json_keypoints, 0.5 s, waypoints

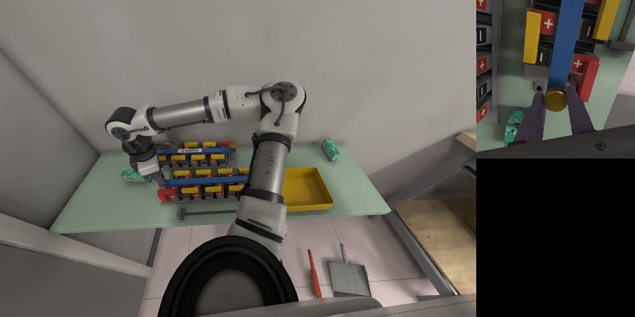R 586 224 90, 0 0 -100, -94 -35 0, 26. Base. Head -6 48. Camera 248 -8 542, 66 -7 -75, -11 -99 0
{"arm": {"points": [586.0, 223.3, 209.8, 607.3, 231.6, 89.7, 564.0, 215.6, 89.8]}, "base": [0.0, 0.0, 0.000], "head": [-0.108, 0.845]}

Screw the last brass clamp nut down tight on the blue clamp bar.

{"arm": {"points": [587.0, 223.0, 209.8, 614.7, 234.7, 89.7, 558.6, 210.3, 90.0]}, "base": [0.1, 0.0, 0.000]}
